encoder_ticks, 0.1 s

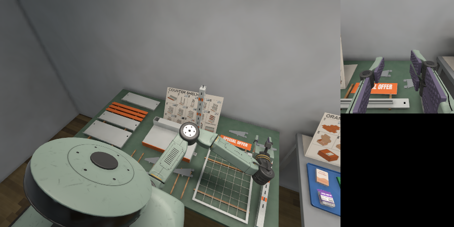R joints 5 106 100 98 151 98 -104, 774 -422 1018, 98 0 -21, 0 -100 0, 46. Torso joints 618. Base. Camera 58 -221 1796, 64 31 -70, 41 -91 -2
2110,3259,3182,3167,3761,3165,868,46,618,0,0,2048

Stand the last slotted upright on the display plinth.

2110,3259,3182,3168,3761,3165,867,46,618,0,-14,2048
